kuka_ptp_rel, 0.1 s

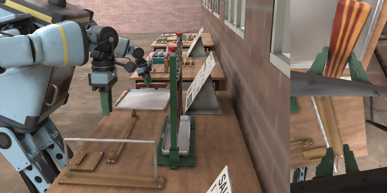R joints 124 78 -98 128 94 -91 49, 372 -356 272, 0 0 -100, 1 -100 0, 20. L joints -28 75 30 78 94 -50 140, 336 703 73, 32 -1 -95, 25 97 8, 41. Torso joints 441. Base. Camera 633 -1212 576, -16 94 -29, 99 16 -4

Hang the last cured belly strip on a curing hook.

L: PTP_REL {A1 -0.48, A2 -0.62, A3 1.00, A4 1.07, A5 -0.85, A6 -0.01, A7 -0.39}
L: GRIP(30.8)
